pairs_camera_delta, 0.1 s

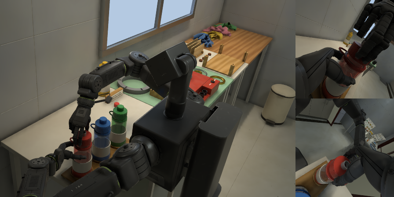R -244 142 1149, -13 85 52, -22 48 -85, 66, tips 13 0 104, 20 79 105, 5 78 105, -8 33 55, -18 33 50. L -258 202 1182, 80 13 58, 45 51 -73, 61, tips 13 -2 105, 20 -77 106, 6 -76 105, -9 -35 47, -18 -35 43. Base. Camera 1736, 13 -85 -51

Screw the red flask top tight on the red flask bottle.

R: position x=+1 y=+1 z=+0 rotation rx=+0.7 ry=-5.1 rz=-2.8 grip=-21 thumb thumb_x=+0 thumb_y=+12 thumb_z=+0 index index_x=+0 index_y=-12 index_z=+0 middle middle_x=+0 middle_y=-12 middle_z=+0 little little_x=-1 little_y=+0 little_z=-1 | L: position x=+0 y=+0 z=+0 grip=-15 thumb thumb_x=+0 thumb_y=-31 thumb_z=-4 index index_x=-1 index_y=+15 index_z=+0 middle middle_x=-1 middle_y=+14 middle_z=-1 ring ring_x=+0 ring_y=+0 ring_z=+0 little little_x=+0 little_y=+0 little_z=+0 | base forward=+0 left=+0 turn_left=+0.0
